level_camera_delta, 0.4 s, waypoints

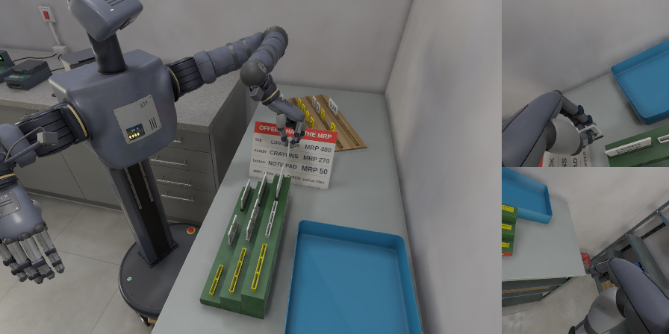R -393 486 333, 0 100 0, 61 0 -79, 96, tips 15 -12 123, 21 106 124, 4 106 125, -13 107 122, -28 104 102. L 107 529 719, 1 98 -19, -99 3 10, 0, tips 15 -40 124, 24 -53 126, 6 -55 125, -10 -42 56, -22 -42 51. Base. Camera 1641, -1 66 76, 100 1 0

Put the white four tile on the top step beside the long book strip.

R500500500500500500500t500500500 L466512401500508499500t502485494i497509497m500507497r500500500l500500500 B500500500
